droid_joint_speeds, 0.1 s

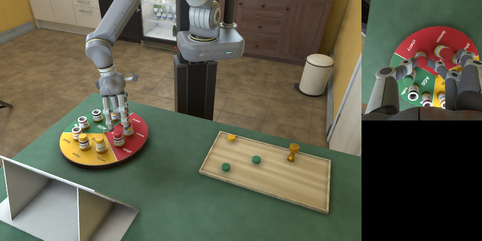R joints 38 39 -25 106 19 59 -86, 372 -399 88, 10 19 -98, 97 -24 5, 22, tips 0 -24 175, 30 94 176, 0 21 177, -30 94 176. Torso joints 821. Base. Camera 1351 -338 769, -78 14 -60, 18 98 -1

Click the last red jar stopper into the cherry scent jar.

[0.02, 0.07, 0.03, -0.02, 0.05, -0.06, -0.01, 0.96, 0.000, 0.041, -0.027, 0.000, 0.000, 0.000, 0.000, -0.055, -0.042, 0.000, 0.000, 0.000, -0.002, 0.000, 0.000, 0.00]
